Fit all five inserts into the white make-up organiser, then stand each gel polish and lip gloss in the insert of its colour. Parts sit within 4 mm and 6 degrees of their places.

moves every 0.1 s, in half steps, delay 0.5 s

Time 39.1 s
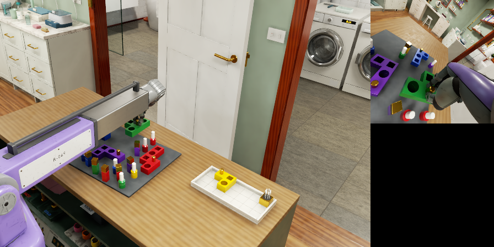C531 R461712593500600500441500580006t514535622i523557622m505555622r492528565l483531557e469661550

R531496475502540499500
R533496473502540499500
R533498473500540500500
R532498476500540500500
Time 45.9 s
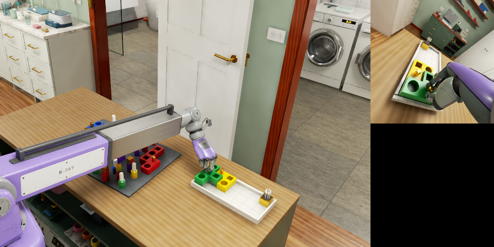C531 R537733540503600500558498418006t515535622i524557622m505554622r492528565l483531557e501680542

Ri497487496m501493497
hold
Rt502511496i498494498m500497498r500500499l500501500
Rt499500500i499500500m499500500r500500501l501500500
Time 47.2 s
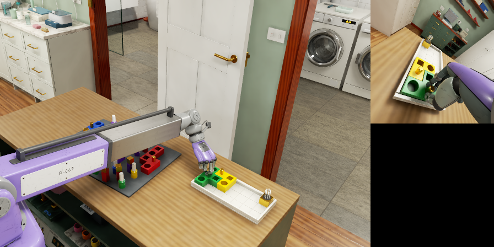C531 R537735541503600500558498418010t515533622i524560622m505557622r492528565l483530556e500682542

R499496498i500499500r499502505l500501505
R499494498r499502504l500502504
Rl500501502
R501496497l500501502
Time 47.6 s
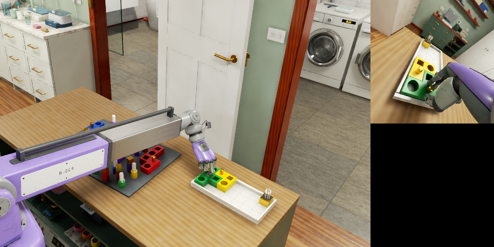C531 R537735541503600500558498418021t515530622i524566623m506565622r492529571l483531564e500681542

R501496497
hold
R499496496l500500501
R499490496
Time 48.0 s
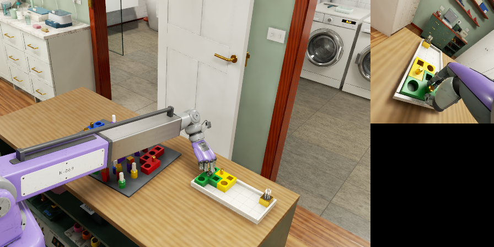C531 R537735541503600500558498418019t515531622i524565623m506565623r491531578l482532569e500681542

R501480497
R497462499
R493440500500498500500
R474436505500496500500
R445450515501494502500
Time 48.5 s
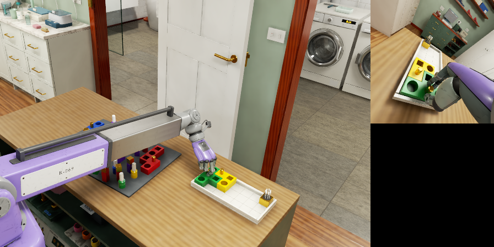C531 R537734540503600500558498418019t515531622i524565623m506565623r491531578l482532570e500680542

R417470524501492502500
R399486529499488503500
R394494532498488501500
R391498532501488502500
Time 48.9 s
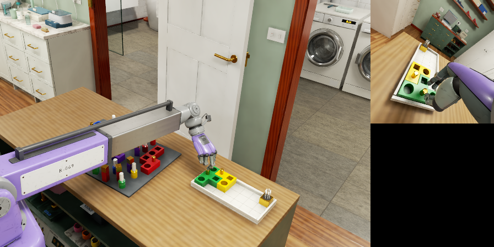C531 R535724541503600500559498419019t515531622i524565623m506565623r491531578l481532570e498672542

R391498532501488502500
R391498532499486503500
R397498530499488503500
R405498527502490503500
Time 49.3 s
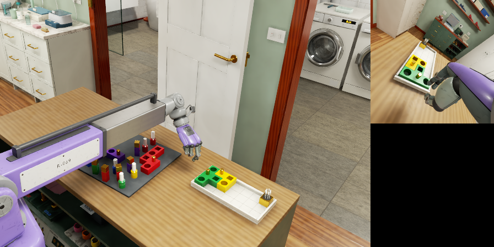C531 R515720547502600500565499424019t515531622i524565623m506565623r491531578l481532570e480668545

R425498521501492502500
R447496514501494502500
R471498507
hold
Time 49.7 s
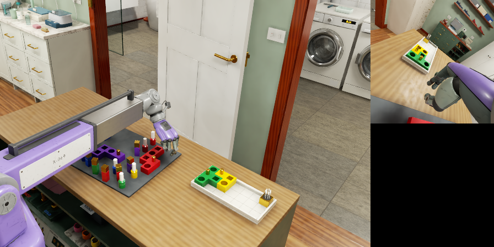C531 R493720555501600500572499430019t515531622i524565623m506565623r491531578l481532570e458668549

R499498498
hold
hold
R501508497498498501500t500499500i500501500m500501500
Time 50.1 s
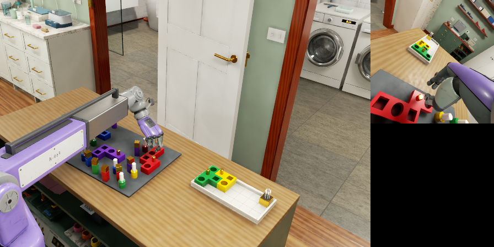C531 R481720558500600501575500433019t515531622i524565623m506565623r491531578l481532570e448667550

R499520498t500497500i500502500m500503500
R500538500
R500550500
R502550499i500501500
R501544497
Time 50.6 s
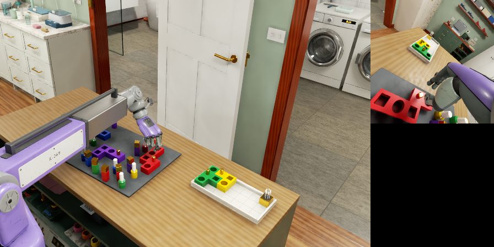C531 R480721558500600500575500434019t515530622i524565623m506565623r491531578l481532570e448668551

R501532497
R499520496500498500500
hold
R499500498
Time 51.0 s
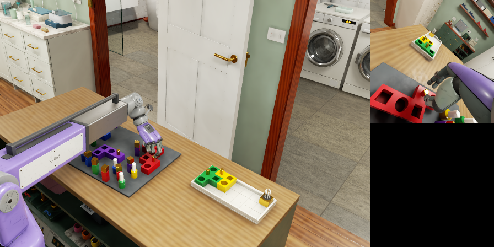C531 R480731559500600500575500434024t515528622i524567623m506567623r491531578l481532570e448676551

hold
hold
hold
hold
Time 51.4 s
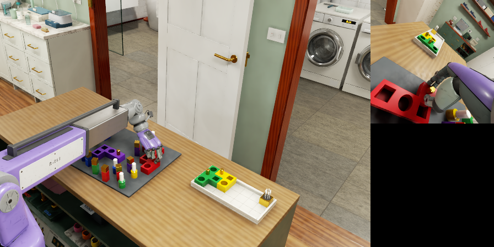C531 R481736558500600500576500435024t515528622i524567623m506567623r491531578l481532570e448681551

Rt500503500i500495499m500496499
Rt500505500i500494499m500494499
Rt501500500m500495500
Rt500498500m500496500
Ri500499500m500496500
Ri500499500m500495500
Rm500495500
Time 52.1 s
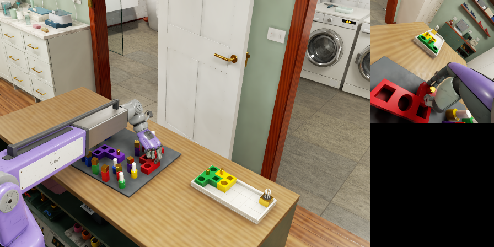C531 R480736559500600500576500435021t515529622i524564623m506565623r491531578l481532570e448681551

Ri500499500m500501500
hold
Ri500499500m500502500
Ri500499500
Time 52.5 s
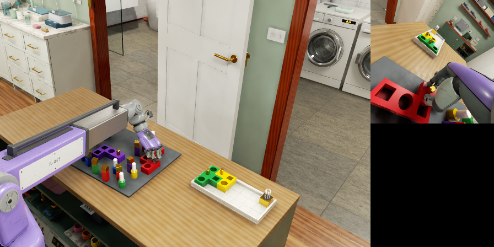C531 R480736559500600500576500435017t515529622i524561622m506560623r491531578l481532570e448681551

Ri500498500
Ri500495499
Ri500495499
Ri500495499
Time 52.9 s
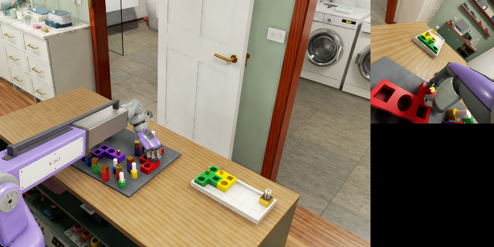C531 R480736559500600500576500435017t515528622i524560622m506559623r491531578l481532570e448681551

Rt501508498i499497499m500496498r500500499l501500500
Rt502516495i498494498m499492497r500499496l501499497
Rt502519494i498493497m499490496l502499496
R501490497t501513496i498494498m500494498r500499496
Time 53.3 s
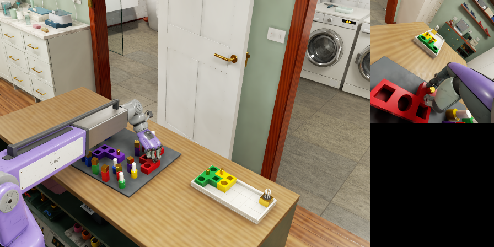C531 R480736559500600500576500435015t515528622i524557622m506559623r491531578l481532570e448681551

R501478497m500494498r500499496l502500496
R501458497i498493498r500499496l501500496
R501438497r500499496l501499496
R501426497t501514495m500494497r500499496l501499496
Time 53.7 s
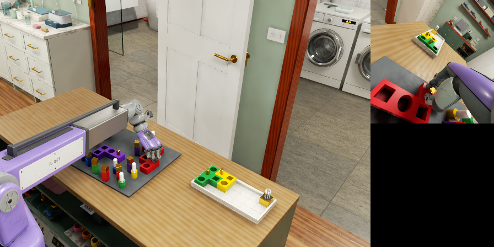C531 R480736559500600500576500435008t515532621i524554621m506556622r491531576l482532568e448681551

R499422498t501516494m500493496r500499496l501500496
R499434498t501518493i499492497m499492496r500499496
R501454497t502519493m499491496r500500496
R501472497i498492497r500500496l500500499
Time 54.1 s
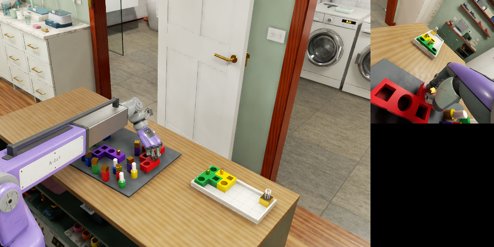C531 R481730559500600499576500435007t515532621i523553621m506556622r491530572l483531563e448674551

Rr500500496
hold
hold
hold
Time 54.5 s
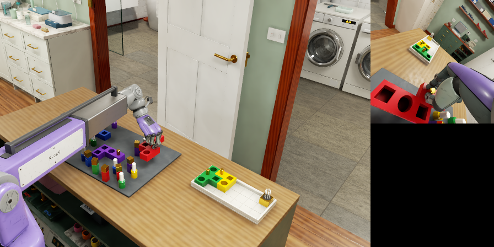C531 R480716559500600500576500435007t515533621i524553621m506556622r492528568l484531558e448663551

R506498494500498500500
R515498490500492500500
R526500485500486500500
R537500480500480500500
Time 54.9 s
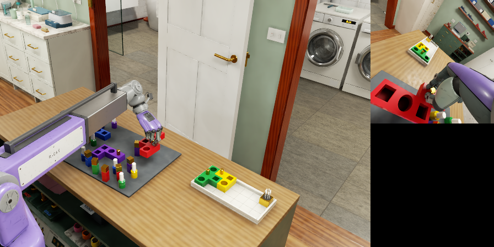C531 R481714559500600499576500435006t515533621i523553621m506556622r492528565l483531557e448662551

R550502474501474502500
R558502468501468502500
R566502466500466500500
R568502465502464499500
R569504463502464499500
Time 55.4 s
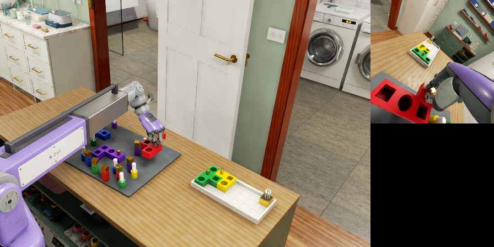C531 R484714557500600499580500440006t515533621i523553621m506556622r492528565l483531557e451663547

R568502465500464500500
R568502465501462502500
R569502463501462502500t501518493r500501497
R569502463502464499500
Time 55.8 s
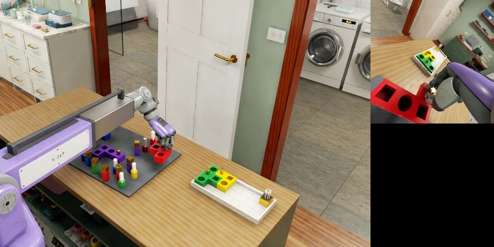C531 R497715551499600499592501460006t515533621i523553621m506556622r492528565l483531557e460663535

R570502465502464499500
R568502465503464501500
R569502463501462502500
R569502463501464502500
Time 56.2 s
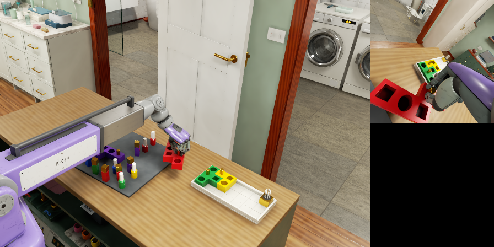C531 R511717544498600498599502486006t515533621i523553621m506556622r492528565l483531557e471664523

R568502465501464502500
R568502465502464499500
R569504463502464499500
R569506463501464502500
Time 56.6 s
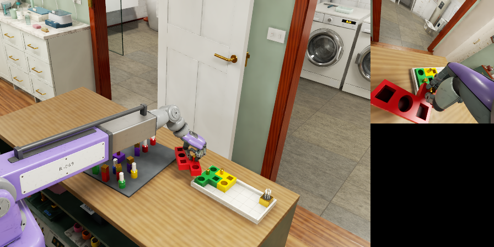C531 R526718537498600498599503513006t515533621i523553621m506556622r492529564l483531556e485665511

R568506465501464502500
R564510467501464502500
R558514468500466500500
R549518472500472500500
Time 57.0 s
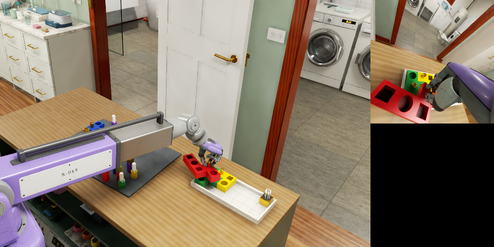C531 R541719530497600498592503539006t515533621i523553621m506556622r492529564l483531556e501666499

R539520479501480502500
R523520487501488502500
R510516493
hold
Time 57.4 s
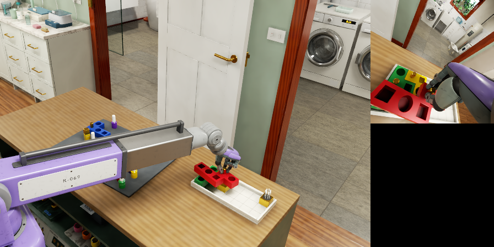C531 R555721523496600497579504561006t515533621i523553621m506556622r492529564l483531556e517668490

hold
hold
R499504498499500498500i499493498m500490495
R498508501
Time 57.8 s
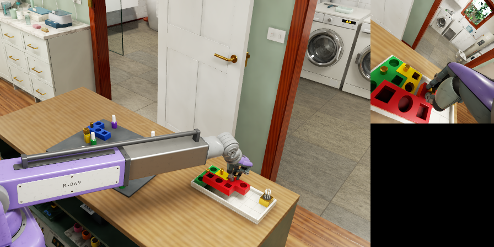C531 R562726520496600497570505571006t514533621i523553621m506556622r492529564l483531556e525672487

R498512501499502498500
R497512499
R499510498500500500500
R499506498
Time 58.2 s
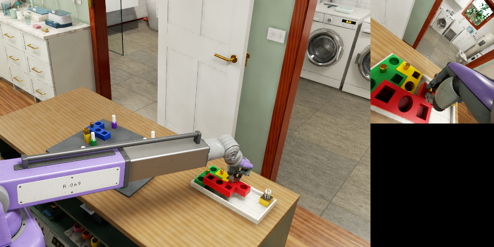C531 R562727520496600497570505571006t514533621i523553621m506556622r492529564l483531556e525673487

hold
hold
hold
R500498500500502500500
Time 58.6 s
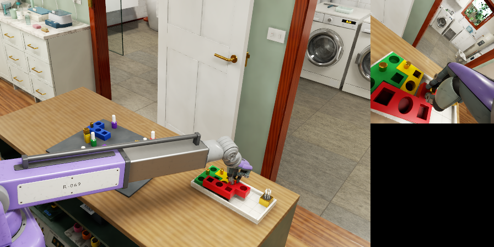C531 R562730520497600497571504570006t514533621i524552620m507556622r492529564l483531556e524675487

R499500503497506499500
R501502504497508499500
R501504504497508499500
R498512501
R498520497
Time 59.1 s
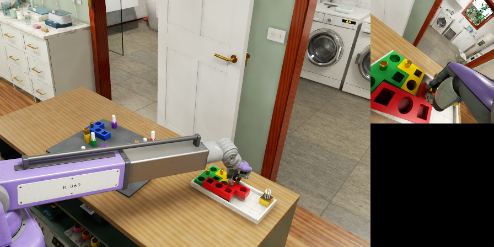C531 R562731520497600497571504570006t514533621i524552620m507556622r492529564l483531556e525676487

R498518497
R498512497
R499504498
R499500498
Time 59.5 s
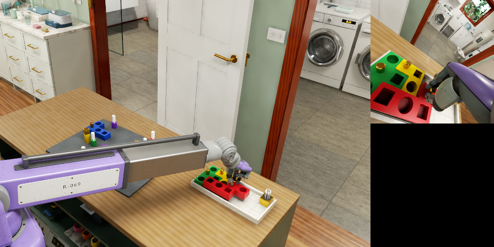C531 R562733521497600495574506567006t514533621i524552620m507556622r492529564l483531556e524677490

hold
hold
Rt501510497i499498499m499494497r500500499
Rt500499500i500499500m500499500r500500501l500500501
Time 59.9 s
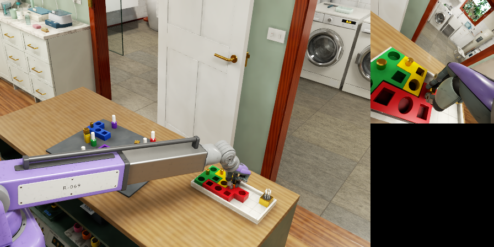C531 R562736521497600495574506566006t514533621i524552620m507556622r492529564l483531556e524680490

Ri500501500m500501500r499500500l500500499
Rr500500499l501500500
Rt500500499i500501501m500502500r500500499l501500500
Ri500501501
Rt500496500i500505501m501506500r500500501l500500501
Rt500493500i500512502m500510500r500500505l500500502
Rt501495501i499514502m500511501r500499506l499501507
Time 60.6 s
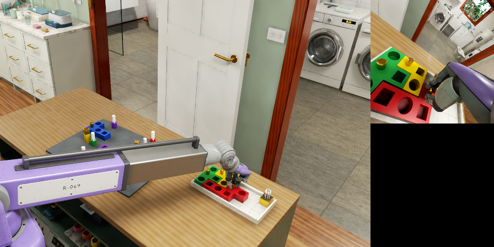C531 R562736521497600495574506566010t514530621i524554621m507558622r492529565l483531556e524680490

Rt501499501i500508501m499509501r499502508l499501511
Rt500502500i500503500m499507501r499502508l500501510
R501498497t500503500r499502505l500501507
R501496497t500503500m500501501r500501503
R499494498m500496500l500501502
Rm501495500
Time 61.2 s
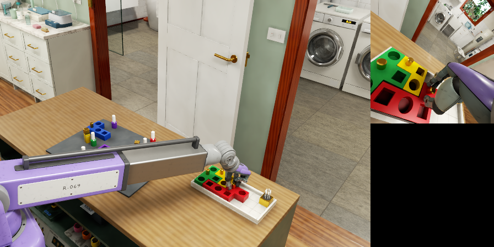C531 R562736521497600495574506566027t515525622i523566623m507566622r492528570l482531561e524680490

R499496498
R499496498i500499500l500500501
hold
R499490498
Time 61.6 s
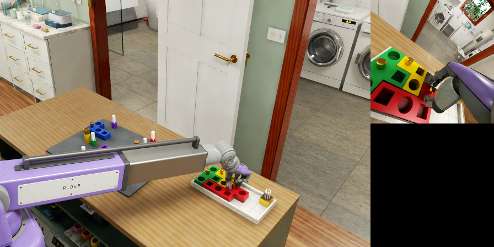C531 R562736521497600495574506567026t515528622i524567623m506571623r491531578l482532569e524679490

R499478498
R497462499
R493442500
R476436511502494499500
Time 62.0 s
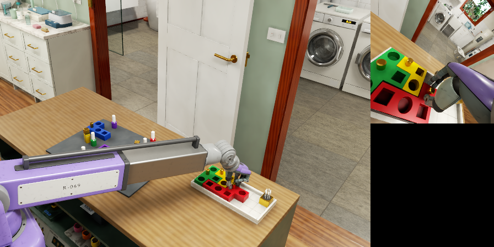C531 R562735521497600495574506567023t515528622i524566623m507567623r491531578l482532570e524679490

R451450528502486499500
R426470544501480502500
R410486553501476502500
R405496556501474502500
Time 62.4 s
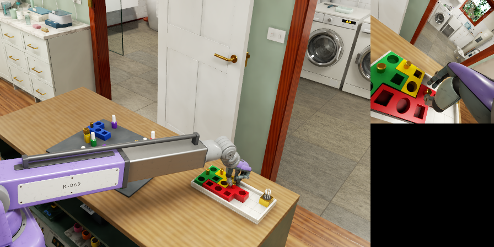C531 R562728521497600495574506566023t515528622i524566623m507567623r491531578l482532570e523673490

R403498557501474502500
R402498558503474501500
R402498555503474501500
R402498555501474502500
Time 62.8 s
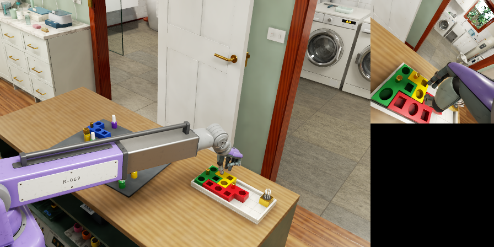C531 R548721530498600495565505576023t515528622i524566623m507567623r491531578l482532570e513667495

R403498557501474502500
R403498557504474502500
R403498557504474502500
R403498557501474502500
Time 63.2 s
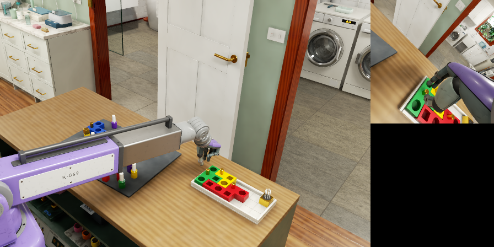C531 R528721542499600496550504587023t515528622i524566623m507567623r491531578l482532570e498667502

R402498558501474502500
R402498555501474502500
R404498554503474501500
R403498557504474502500
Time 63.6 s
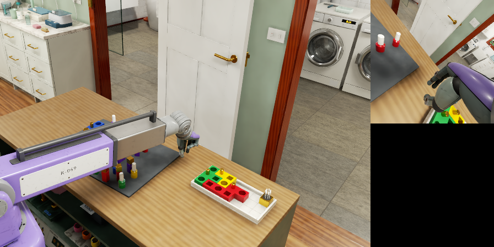C531 R507721555499600497533503594023t515528622i524566623m507567623r491531578l482532570e485667511

R403498557502472503500
R405498556501472502500
R403498557503474501500
R403496557503474501500
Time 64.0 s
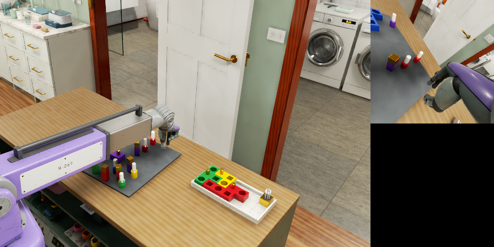C531 R487721567500600497514503599023t515528622i524566623m507567623r491531578l482532570e472667520

R405496556501474502500
R405498556501474502500
R405498556503474501500
R403498557503474501500
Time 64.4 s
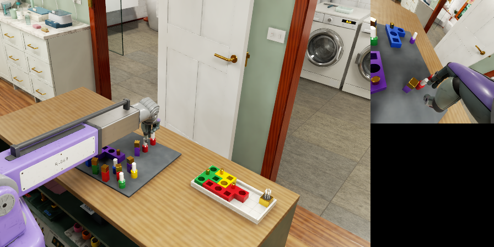C531 R466721580500600498494502600023t515528622i524566623m507567623r491531578l482532570e459668532

R403496557501474502500
R403498557501474502500
R405498556503474501500
R404498554503474501500
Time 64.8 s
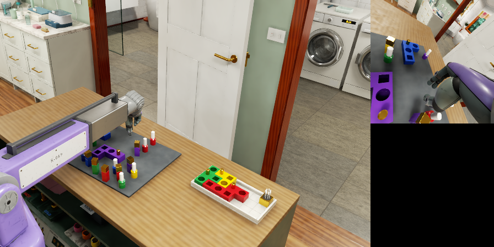C531 R446721592500600498475502597023t515528622i524566623m507567623r491531578l482532570e447668544

R403496557501474502500
R408496554501476502500
R415498549503478501500
R432498538503482501500
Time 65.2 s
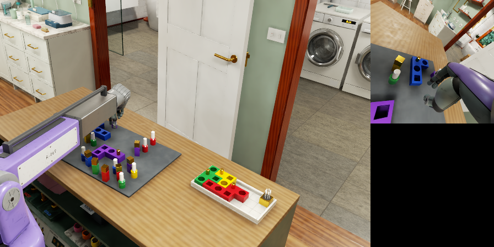C531 R426721605501600499458501591023t515528622i524566623m507567623r491531578l482532570e434668557

R454496525501488502500
R476496514501494502500
hold
hold
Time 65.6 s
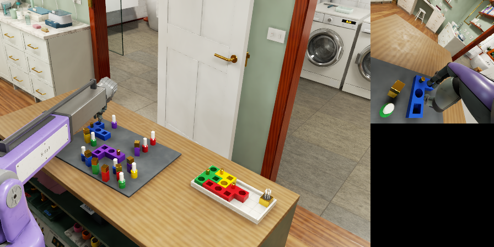C531 R406721616501600499442501582023t515528622i524566623m507567623r491531578l482532570e421668571

R501498497500500500500
R501498497
hold
R504506499
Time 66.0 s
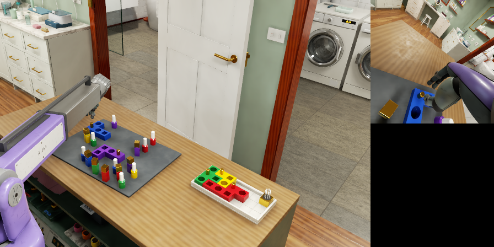C531 R400721621500600500437500578023t515528622i524566623m507567623r491531578l482532570e416668576

R506518501
R504536499
R502548499
R501546497
R501540497
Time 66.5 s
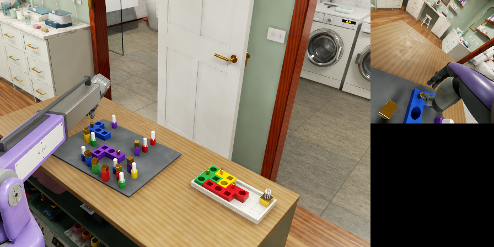C531 R400722621500600500437500578023t515528622i524566623m507567623r491531578l482532570e416669576

R501528497
R499518498
R499508498
R501502497
